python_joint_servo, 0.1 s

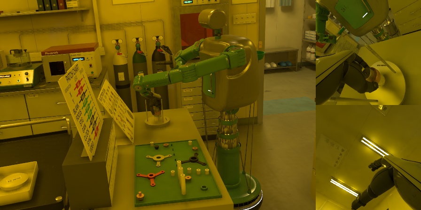R joints 41 70 -81 139 -105 -93 111, 376 -251 348, 93 0 36, -36 0 93, 96, tips 15 -12 123, 21 106 124, 4 106 125. L joints 89 12 -96 43 124 -95 -115, 509 106 80, 0 0 -100, 82 57 0, 26, tips 15 -19 124, 16 -75 126, 7 -45 62. Torso joints 329. Base. Camera 891 1845 702, -21 -93 -31, -97 24 -8
right.servo_j([0.721, 1.226, -1.422, 2.427, -1.837, -1.621, 1.944])
right.gripper.move(0.096)
right.move_thumb(0.015, -0.012, 0.123)
right.move_index(0.021, 0.106, 0.124)
right.move_middle(0.004, 0.106, 0.125)
left.servo_j([1.547, 0.207, -1.670, 0.758, 2.165, -1.661, -2.006])
left.gripper.move(0.026)
left.move_thumb(0.015, -0.019, 0.124)
left.move_index(0.016, -0.075, 0.126)
left.move_middle(0.007, -0.045, 0.062)
torso.move(0.329)
base.move(0.000, 0.000, 0.000)

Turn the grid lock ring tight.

left.servo_j([1.547, 0.203, -1.670, 0.752, 2.165, -1.661, -1.997])
left.gripper.move(0.027)
left.move_thumb(0.015, -0.018, 0.124)
left.move_index(0.015, -0.076, 0.126)
